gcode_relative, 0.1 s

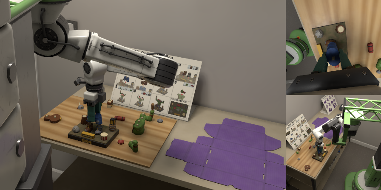R 617 -98 945, 0 -1 -100, 94 -35 0, 38. Base. Camera -626 -253 1651, 90 -3 -43, 0 -100 7

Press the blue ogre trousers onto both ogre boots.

G91 G1 X0.0 Y0.0 Z0.0 A0.0 B0.0 C0.0 S34.5
